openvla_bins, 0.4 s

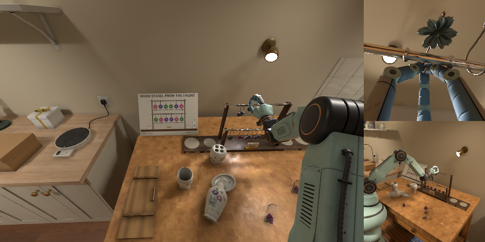R 411 -128 757, -4 -76 65, -94 -19 -28, 0, tips 0 -9 146, 3 4 146, -8 5 146. Base. Camera 684, 0 -79 -61

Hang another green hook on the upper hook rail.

129 152 118 128 128 128 0 128 128 128 129 127 128 127 127 128 128 128 128
